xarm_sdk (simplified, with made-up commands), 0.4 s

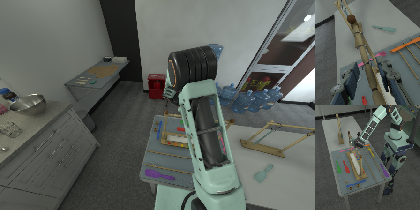R 490 -62 1084, -1 -83 -56, -98 11 -14, 37. Base. Camera 2 150 1599, 73 13 -67, 17 -98 0
arm.set_servo_cartesian([490.1, -62.1, 1084.3, -165.9, -54.5, -107.7])
arm.set_gripper_position(228)
base.move(0.0, 0.0, 0.0)

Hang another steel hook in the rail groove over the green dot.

arm.set_servo_cartesian([485.4, -41.8, 1105.3, -163.9, -53.6, -110.5])
